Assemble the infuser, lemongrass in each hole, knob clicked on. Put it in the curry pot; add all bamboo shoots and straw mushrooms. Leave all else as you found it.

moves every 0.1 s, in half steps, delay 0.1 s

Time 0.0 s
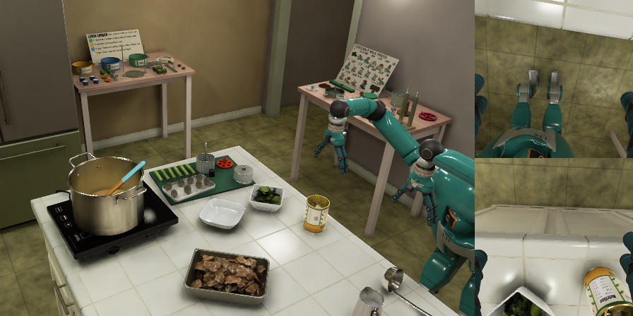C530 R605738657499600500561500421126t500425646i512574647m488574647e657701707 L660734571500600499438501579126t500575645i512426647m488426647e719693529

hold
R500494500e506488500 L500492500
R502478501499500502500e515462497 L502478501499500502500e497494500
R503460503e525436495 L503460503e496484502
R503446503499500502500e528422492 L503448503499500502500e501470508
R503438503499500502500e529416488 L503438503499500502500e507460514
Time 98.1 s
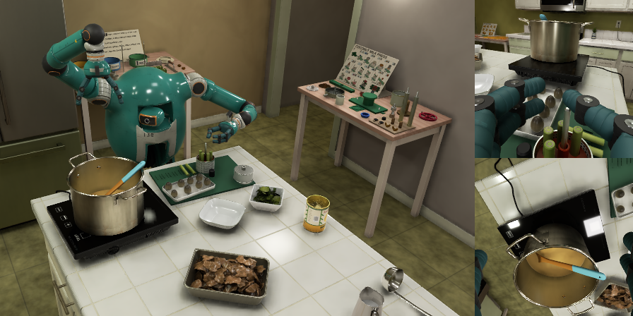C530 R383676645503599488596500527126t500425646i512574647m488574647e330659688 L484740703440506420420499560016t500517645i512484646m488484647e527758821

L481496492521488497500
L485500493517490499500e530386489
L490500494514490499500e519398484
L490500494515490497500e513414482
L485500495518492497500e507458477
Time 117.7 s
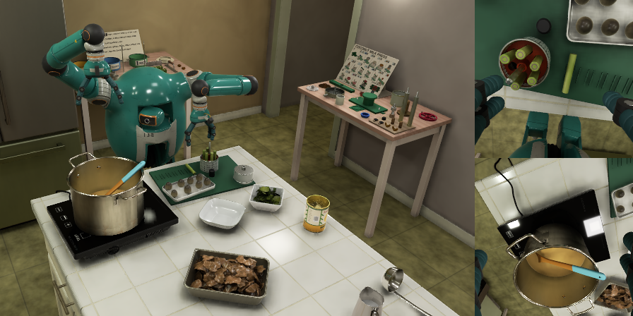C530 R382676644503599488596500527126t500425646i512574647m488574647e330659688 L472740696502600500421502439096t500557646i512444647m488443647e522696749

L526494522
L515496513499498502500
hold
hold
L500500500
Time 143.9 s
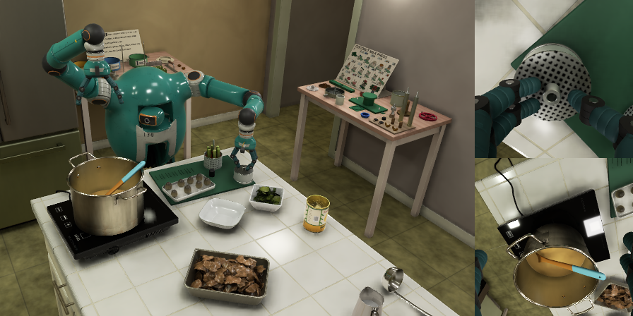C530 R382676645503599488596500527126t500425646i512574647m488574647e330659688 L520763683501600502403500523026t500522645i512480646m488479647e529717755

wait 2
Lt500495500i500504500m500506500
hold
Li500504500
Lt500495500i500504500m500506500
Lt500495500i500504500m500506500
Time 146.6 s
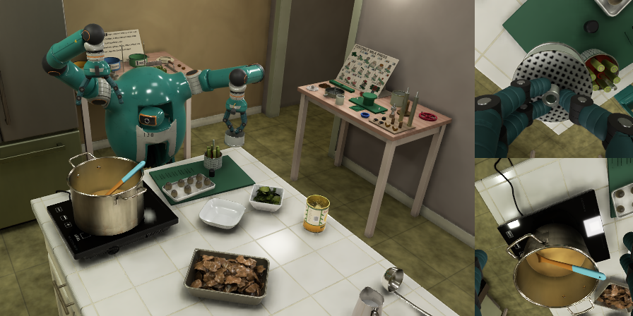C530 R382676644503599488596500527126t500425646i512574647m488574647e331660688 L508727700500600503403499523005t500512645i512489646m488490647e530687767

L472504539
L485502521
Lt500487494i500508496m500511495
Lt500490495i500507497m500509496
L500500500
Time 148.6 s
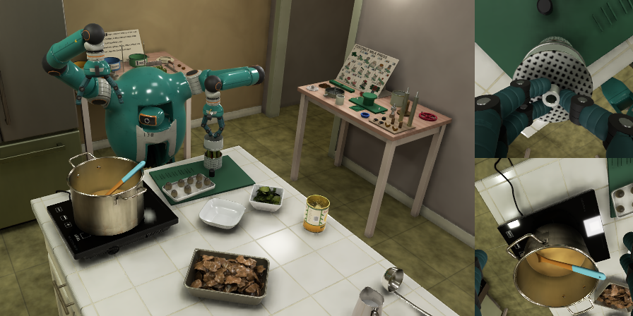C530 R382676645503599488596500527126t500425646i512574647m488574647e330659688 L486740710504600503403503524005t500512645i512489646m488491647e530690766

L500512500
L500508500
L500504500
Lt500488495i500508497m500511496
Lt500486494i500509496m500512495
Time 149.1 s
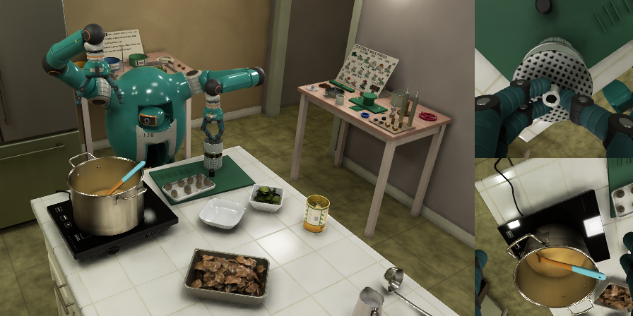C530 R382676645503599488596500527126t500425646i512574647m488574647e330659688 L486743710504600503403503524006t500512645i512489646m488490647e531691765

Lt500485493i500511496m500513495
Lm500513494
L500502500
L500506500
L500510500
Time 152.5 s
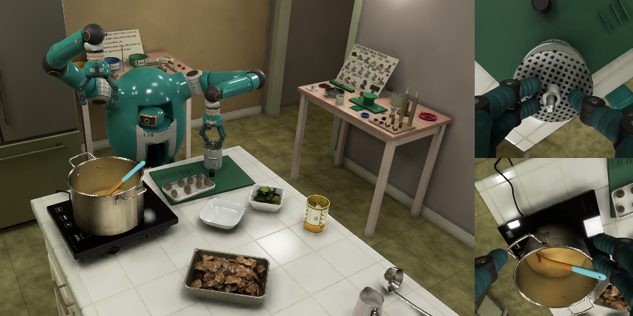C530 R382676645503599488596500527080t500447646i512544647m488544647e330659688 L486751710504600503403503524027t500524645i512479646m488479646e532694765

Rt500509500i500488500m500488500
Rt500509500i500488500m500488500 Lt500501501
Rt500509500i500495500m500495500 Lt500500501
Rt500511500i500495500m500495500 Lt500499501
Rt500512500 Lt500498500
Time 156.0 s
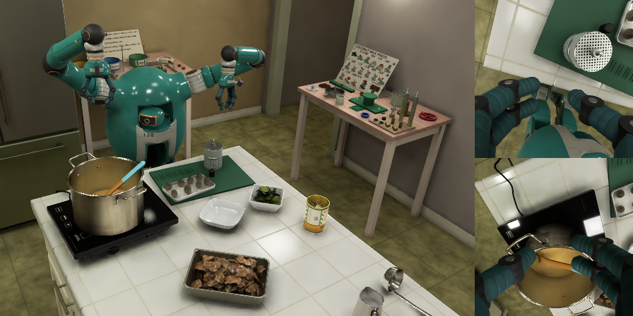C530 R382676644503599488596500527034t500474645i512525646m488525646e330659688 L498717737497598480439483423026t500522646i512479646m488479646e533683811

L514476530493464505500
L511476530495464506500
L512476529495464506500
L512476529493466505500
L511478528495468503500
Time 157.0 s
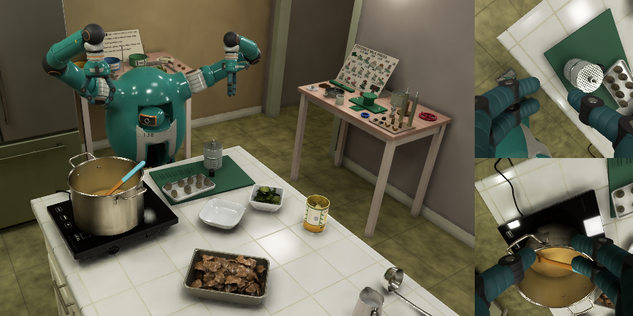C530 R382676644503599488596500527034t500474645i512525646m488525646e330659688 L503706750503596471489471405026t500522646i512479646m488479646e529685827

hold
B500500501
B500497509
B500492523
B499486538
B499482551
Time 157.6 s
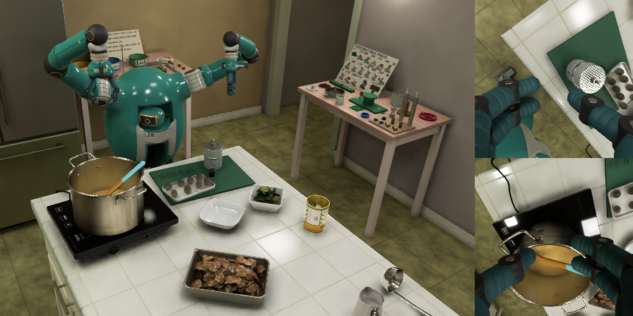C530 R386676643503599488595501530034t500474645i512525646m488525646e332659685 L503706753504596471492471405026t500522646i512479646m488479646e526685831

B499479561
B500477567
B500476569
B500476568
B500478563
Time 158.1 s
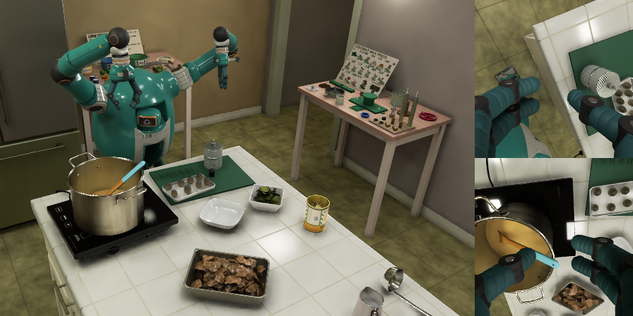C530 R409676637506599490584500554034t500474645i512525646m488525646e345659666 L495706773511595472517471406026t500522646i512479646m488479646e500685852

B499481555
B499485544
B500490531
B500495515
hold
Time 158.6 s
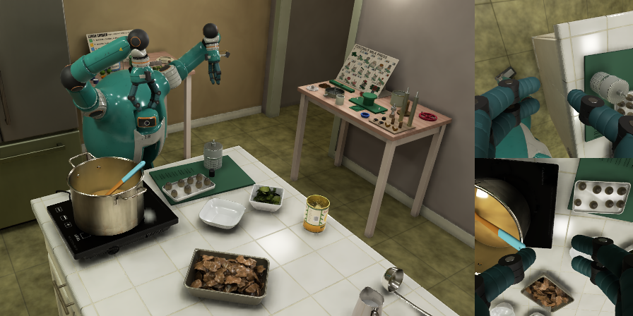C530 R425676636508599491574500567034t500474645i512525646m488525646e359659652 L486706784516595475532471410026t500522646i512479646m488479646e475685865

hold
hold
L500500500
hold
hold
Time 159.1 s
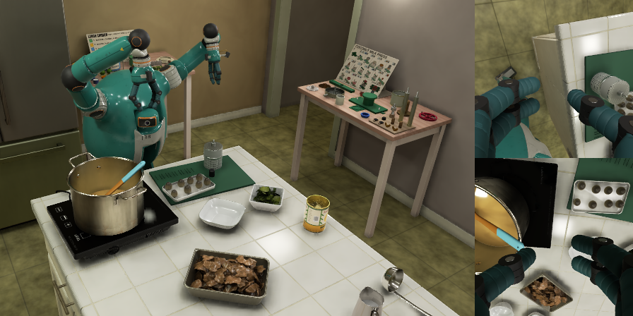C530 R426676636508599491574500567034t500474645i512525646m488525646e360659652 L486706785516596475532471410026t500522646i512479646m488479646e474685865

hold
R502502501
R509512508500504500500e500496503
R518526516502510501500e500494506
R533548529502520501500e509498502
R546568539503526500500e514506496
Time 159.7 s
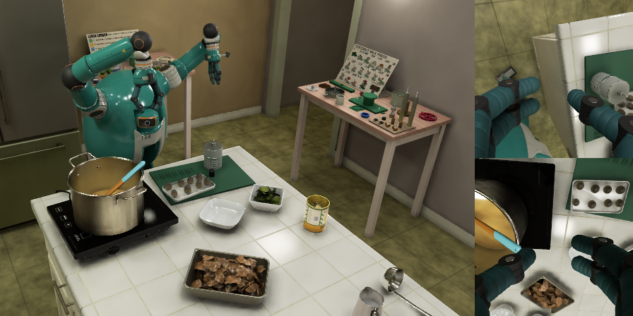C530 R428679638507599491576500565034t500474645i512525646m488525646e360659652 L486706785516596475532471410026t500522646i512479646m488479646e474685865

R552580544503528500500e524510494
R555580547503530500500e531508498
R556582548504532501500e538506501
R555580550506532500500
R555580550504530498500
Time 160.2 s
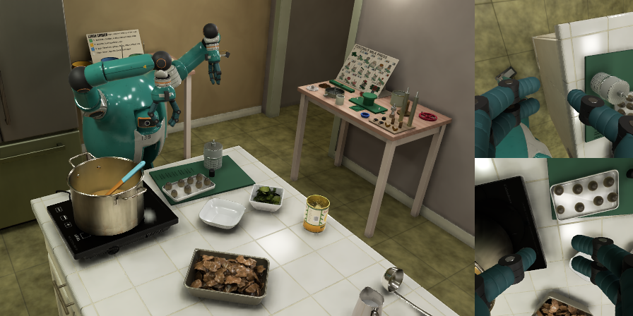C530 R440698649504600491590500544034t500474645i512525646m488525646e368660652 L486706785516596475532471410026t500522646i512479646m488479646e474685865

R555582547503530500500
R556582545503532500500
R556582548504532498500
R556580548506530500500
R555580547504530501500
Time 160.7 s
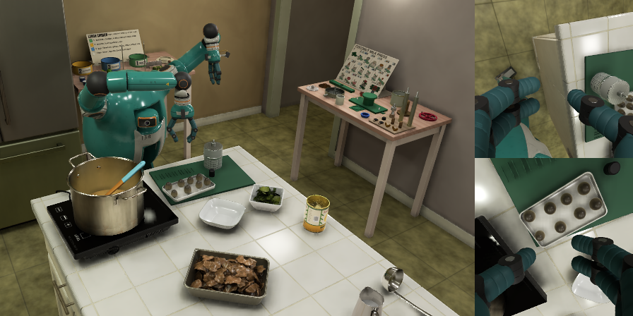C530 R458723664502600494599499512034t500474645i512525646m488525646e383665654 L486706785516596475532471410026t500522646i512479646m488479646e474685865

R555582547503532500500
R555582547503532500500e564528526
R555580547503530500500e566530530
R556578548504530498500e565536532
R553582545503530500500
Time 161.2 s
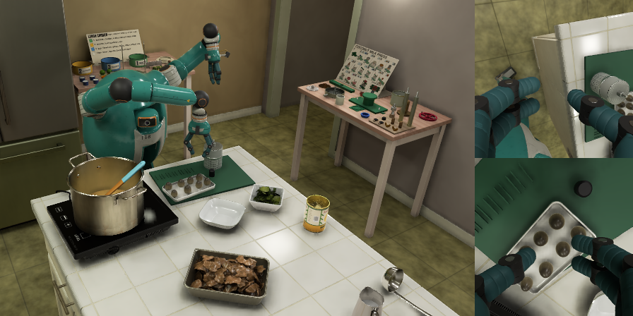C530 R473745677500600497599500483034t500474645i512525646m488525646e402673660 L486706785516595475532471410026t500522646i512479646m488479646e474685865

R550570543501528498500
R537556531501520498500
R523534519501512498500
R511516509501506498500
hold
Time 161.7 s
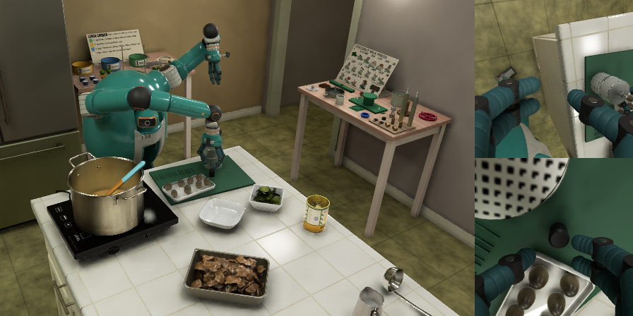C530 R485762687500600499592500461034t500474645i512525646m488525646e416684668 L487706785516596475532471410026t500522646i512479646m488479646e474685865

hold
hold
R500506500
R503516500
R504526498
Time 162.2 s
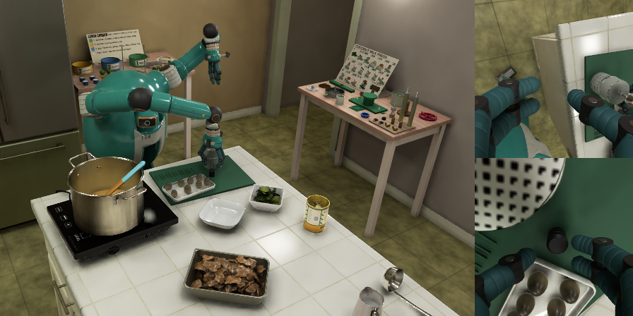C530 R485764687500600500592500461034t500474645i512525646m488525646e416684668 L486706785516596475532471410026t500522646i512479646m488479646e474685865

R504528498
R501526498e506506502
R500520500498500499500e505502504
R500514500
R500508500
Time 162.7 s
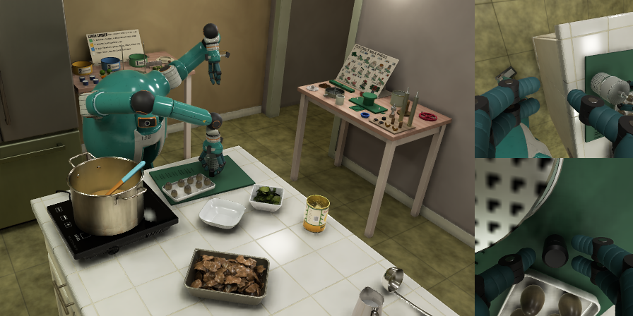C530 R486771687500600499592500461034t500474645i512525646m488525646e418687668 L487706785516596475532471410026t500522646i512479646m488479646e475685865

R499508502
hold
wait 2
Rt500504500i500495500m500495500
hold
hold
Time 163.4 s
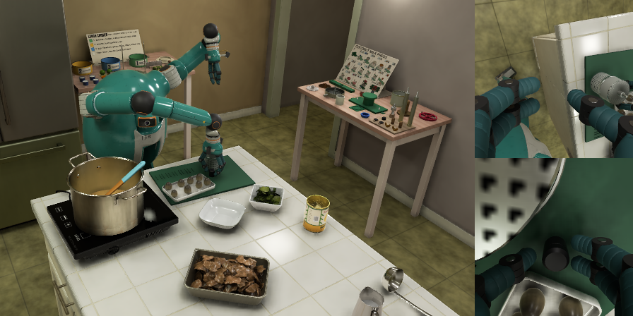C530 R486772687501600499592499461033t500474645i512524646m488524646e418688668 L486706785516596475532471410026t500522646i512479646m488479646e474685865

Rt500504500i500495500m500495500
Rt500504500i500495500m500495500
Ri500495500m500495500
Rt500504500i500495500m500495500
Rt500499500i500495500m500501500
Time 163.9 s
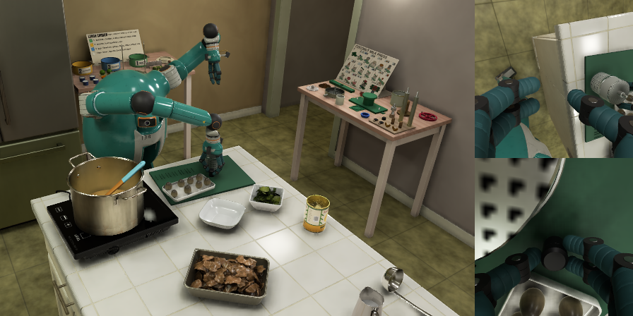C530 R486772687501600499592499461020t500480645i512516647m488517647e418688668 L486706785516596475532471410026t500522646i512479646m488479646e474685865

Rt500507498i500494498m500494498
Rt500526488i500481491m500480491
Rt500535481i500475487m500473487
Rt500532481
R500496500t500532482i500475488m500473487
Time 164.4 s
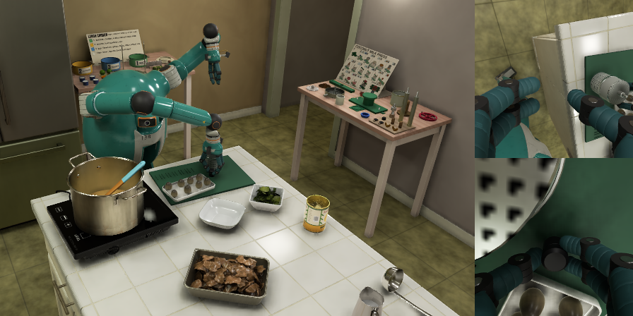C530 R486772687501600499592499461015t500483645i512513646m488515646e418688668 L486706785516596475532471410026t500522646i512479646m488479646e474685865

R500488500t500531482
R501476498m500472487
R501462498
R500448500
R500436500
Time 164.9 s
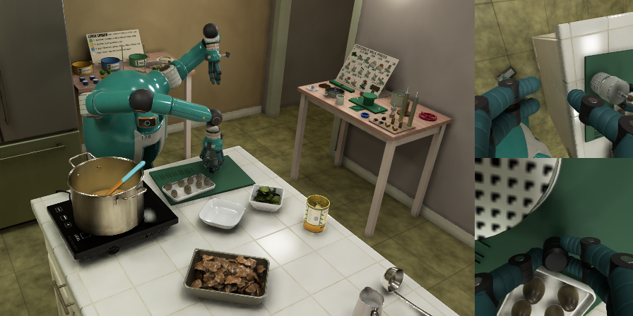C530 R486765687501600499592499461014t500483644i512514646m488516646e417686668 L486706785516596475532471410026t500522646i512479646m488479646e474685865

R501422498e488462511
R501408498e487456515
R502404504e489460517
R500414513e496468517
R502432531e500472524
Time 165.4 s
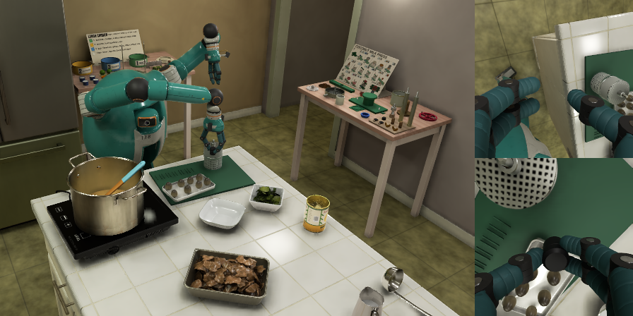C530 R486742688501600499592499461014t500483644i512514646m488516646e414676671 L486706785516596475532471410026t500522646i512479646m488479646e474685865

R503464552e509482529
R504488569e516486537
R506502576
R504508566
R502506547
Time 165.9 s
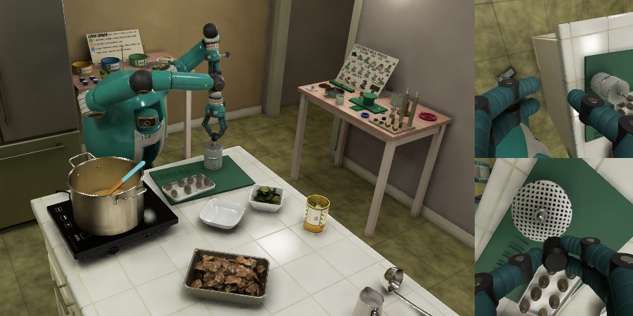C530 R487735704500600499592499461014t500483644i512514646m488516646e416671679 L486706785516596475532471410026t500522646i512479646m488479646e474685865

R502502525
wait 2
R500500500
hold
R499502502
R497504503498500499500
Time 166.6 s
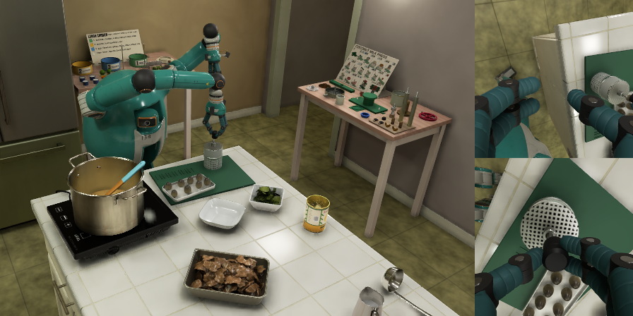C530 R487736709501600499592499461014t500483644i512514646m488516646e418671682 L486706785516596475532471410026t500522646i512479646m488479646e474685865

R495506503497500497500
R492510506497500497500
R495512506498502496500
R497512503
R500510500
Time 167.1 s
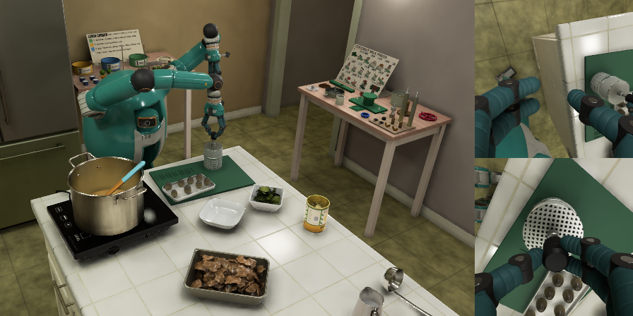C530 R486738710503600497592496460014t500483644i512514646m488516646e417670682 L486706785516596475532471410026t500522646i512479646m488479646e474685865

R500510500
hold
hold
hold
R500504500
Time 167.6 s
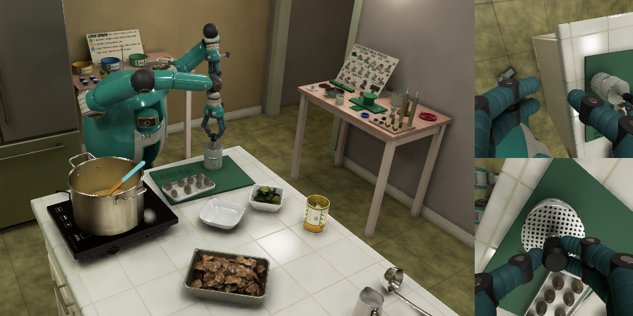C530 R486740710503600497592496460014t500483644i512514646m488516646e417670681 L486706785516596475532471410026t500522646i512479646m488479646e474685865

R500508500t500530484i500474487m500472486
R500510500
R500510500
R500510500
R500510500
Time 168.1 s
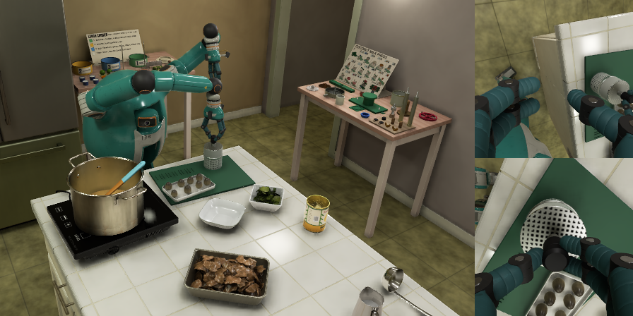C530 R486742710503600497592496460014t500483644i512514646m488516646e417671681 L486706785516596475532471410026t500522646i512479646m488479646e474685865

R500510500
R500514500t500534479i500471484m500469483
R500518500t500537476i500468482m500465481
R500522500t500541471i500465479m500463478
R500526500t500540472e506504505
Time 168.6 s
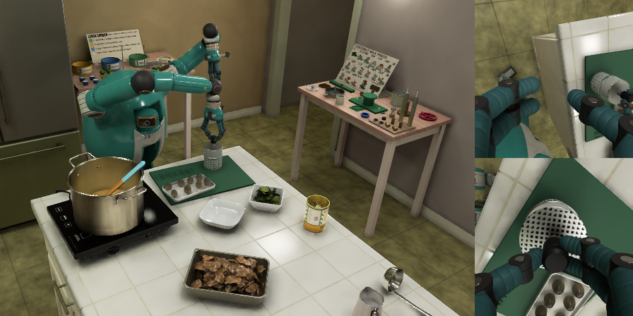C530 R486743710504600497592495460014t500484644i512513646m488515646e417672681 L486706785516596475532471410026t500522646i512479646m488479646e474685865

R500530500t500541471i500466480m500464480e506504505
R500530500t500540471e507510501
R503502500500500500500
R500500500500500503500
hold
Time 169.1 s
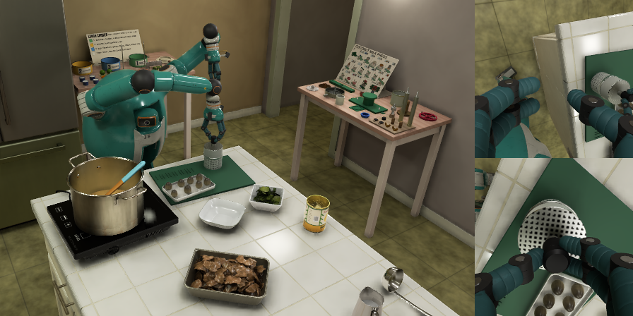C530 R486743710505600497591495460013t500484644i512513645m488515646e417671681 L486706785516596475532471410026t500522646i512479646m488479646e474685865

L500498500
L500500500
hold
hold
R499498502499498502500
R499492502
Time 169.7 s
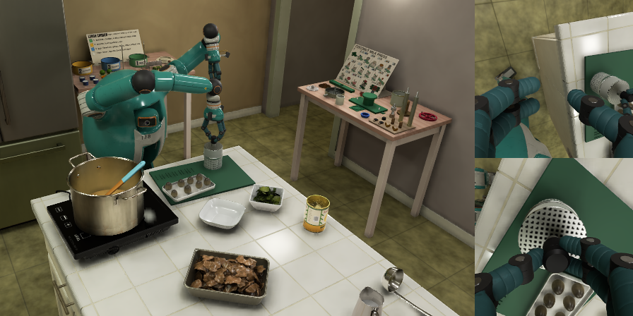C530 R486743710504600497592495460013t500484643i512513646m488515646e417671681 L486706785516596475532471410026t500522646i512479646m488479646e474685865

R499480502
R500468500502500501500
R500468500
R499478502
R500484500499498502500
